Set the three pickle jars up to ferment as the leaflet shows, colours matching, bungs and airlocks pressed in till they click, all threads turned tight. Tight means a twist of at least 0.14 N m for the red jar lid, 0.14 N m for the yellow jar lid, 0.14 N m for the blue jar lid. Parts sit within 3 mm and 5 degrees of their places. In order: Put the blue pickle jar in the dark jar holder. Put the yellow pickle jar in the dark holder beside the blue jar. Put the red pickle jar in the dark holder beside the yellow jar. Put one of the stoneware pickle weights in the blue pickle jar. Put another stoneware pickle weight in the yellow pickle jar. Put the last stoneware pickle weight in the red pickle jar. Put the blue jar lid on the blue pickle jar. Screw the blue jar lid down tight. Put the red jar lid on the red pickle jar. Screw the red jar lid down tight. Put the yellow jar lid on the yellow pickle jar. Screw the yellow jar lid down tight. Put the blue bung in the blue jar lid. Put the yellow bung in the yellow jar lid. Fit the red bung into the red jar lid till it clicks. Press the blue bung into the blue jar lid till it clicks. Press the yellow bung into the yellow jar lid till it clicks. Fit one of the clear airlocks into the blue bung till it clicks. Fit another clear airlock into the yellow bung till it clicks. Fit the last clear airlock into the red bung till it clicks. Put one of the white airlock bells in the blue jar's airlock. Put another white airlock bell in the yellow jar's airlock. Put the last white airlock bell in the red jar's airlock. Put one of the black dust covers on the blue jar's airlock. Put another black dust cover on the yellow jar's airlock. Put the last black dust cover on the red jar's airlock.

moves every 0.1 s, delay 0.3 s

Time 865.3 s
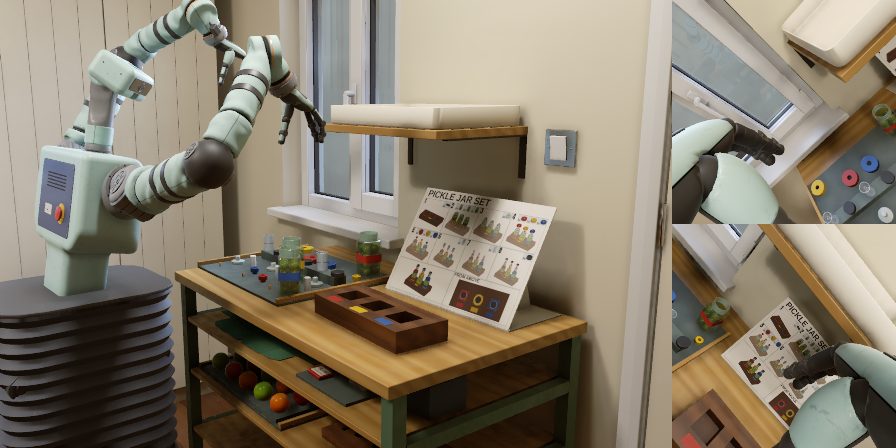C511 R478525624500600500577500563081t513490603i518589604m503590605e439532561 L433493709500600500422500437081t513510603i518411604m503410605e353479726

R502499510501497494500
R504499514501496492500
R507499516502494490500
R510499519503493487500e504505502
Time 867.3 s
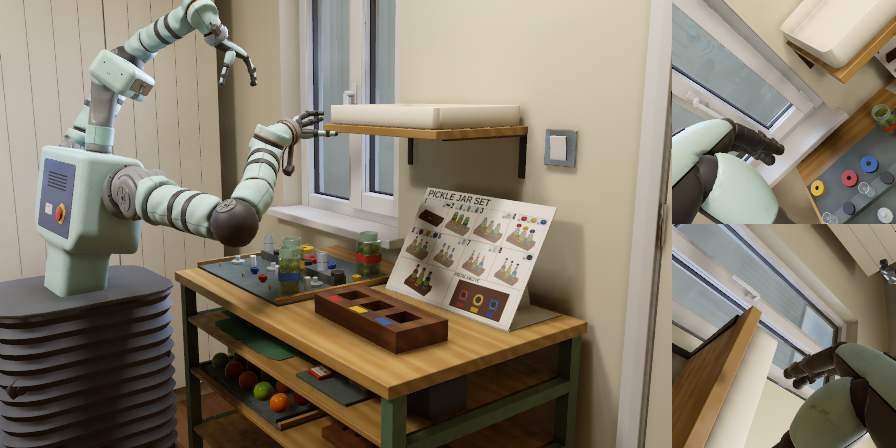C511 R490519668591488539459468586081t513489603i518589604m503590605e448560566 L433493708500600500422500437081t513510603i518411604m503410605e353479725

R425507542491478443500e518487525
R423521535490477441500e517485525
R426533527490477440500e516485527
R431543519491477439500e515484527
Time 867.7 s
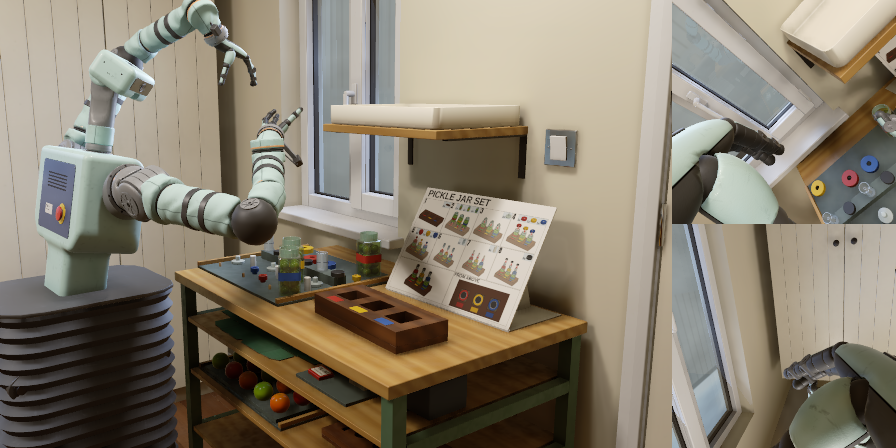C511 R462513690543436563432522569081t513489603i518589604m503590605e457562576 L433493709500600500422500437081t513510603i518411604m503410605e353479725

R437549511493476438500e514483529
R447552503494474438500e513483531
R460553498495473439500e511480534
R474551496496474441500e509478534
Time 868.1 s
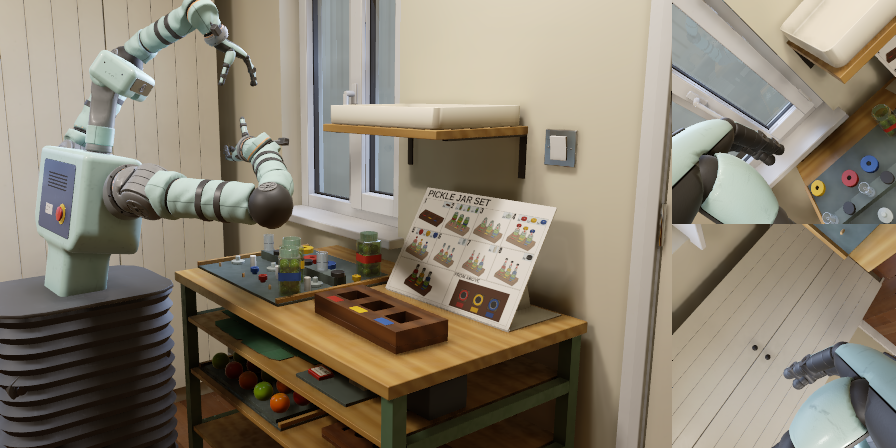C511 R428530701458445572464583543081t513489603i518589604m503590605e464556588 L433493709500600500422500437081t513510603i518411604m503410605e353479725

R488546495496475444500e506476535
R500539494495477447500e504475532
R509531495495480450500e501473530
R516522497495483454500e499475528
